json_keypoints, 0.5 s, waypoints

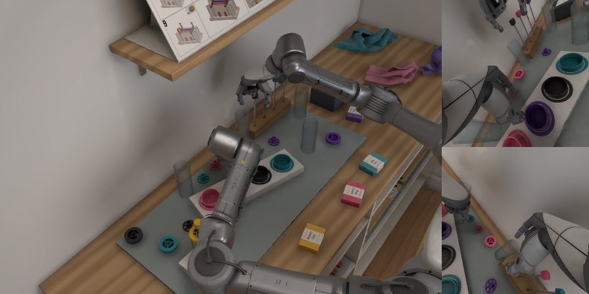R 760 -177 216, 0 -1 -100, 93 35 0, 43, tips 12 10 134, 17 91 135, 7 47 80, -11 43 71. L 714 14 109, -1 0 -100, -73 69 1, 28, tips 13 -19 134, 17 -80 135, 7 -47 80, -11 -43 71. Base. Camera 92 701 1084, 50 -52 -69, -76 -64 -6
{"right": {"points": [759.6, -176.4, 335.6, 730.4, -188.4, 215.7, 788.9, -166.2, 215.6], "thumb": [12.0, 10.2, 134.1], "index": [16.5, 91.2, 135.4], "middle": [6.8, 46.8, 80.0], "ring": [-10.7, 43.4, 71.1]}, "left": {"points": [715.4, 13.7, 228.6, 696.7, 30.4, 108.8, 731.9, -2.8, 108.4], "thumb": [13.4, -19.1, 133.8], "index": [16.6, -80.1, 135.4], "middle": [7.1, -47.3, 80.0], "ring": [-10.9, -43.2, 71.3]}, "base": [0.0, 0.0, 0.000]}

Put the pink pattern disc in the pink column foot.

{"right": {"points": [760.1, -177.6, 335.1, 730.8, -189.5, 215.2, 789.3, -167.3, 215.1], "thumb": [11.7, 9.9, 134.1], "index": [16.5, 91.4, 135.4], "middle": [6.8, 46.6, 80.0], "ring": [-10.7, 43.4, 71.2]}, "left": {"points": [802.6, -22.0, 225.9, 786.8, -13.8, 105.9, 818.4, -29.7, 105.9], "thumb": [14.3, -26.5, 133.4], "index": [16.7, -70.1, 134.4], "middle": [7.1, -47.3, 80.1], "ring": [-10.9, -43.3, 70.6]}, "base": [0.0, -0.1, 0.000]}
